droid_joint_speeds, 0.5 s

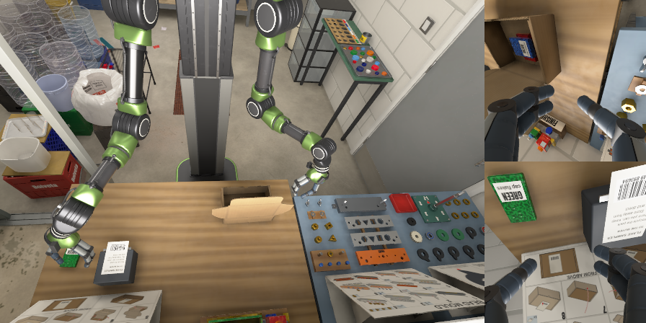R joints 22 22 70 -35 -64 -87, 646 -483 936, 42 -1 -91, 13 99 5, 75, tips 0 -46 145, 12 45 146, -12 45 147. L joints 36 -3 104 5 -77 -124, 461 382 948, 32 -50 -80, 19 87 -46, 30, tips 0 25 146, 12 -23 147, -12 -23 147. Torso joints 767. Base. Camera 870 -41 1853, -54 17 -82, 13 98 12

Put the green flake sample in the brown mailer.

[0.20, 0.03, -0.30, -0.09, 0.26, 0.03, 0.41, 0.000, 0.000, 0.000, 0.000, 0.000, 0.000, 0.000, 0.000, 0.000, 0.00, 0.00, 0.00, 0.00, 0.00, 0.00, 0.76, 0.000, 0.000, 0.000, 0.000, 0.000, 0.000, 0.000, 0.000, 0.000, 0.000, 0.000, 0.000, 0.000]
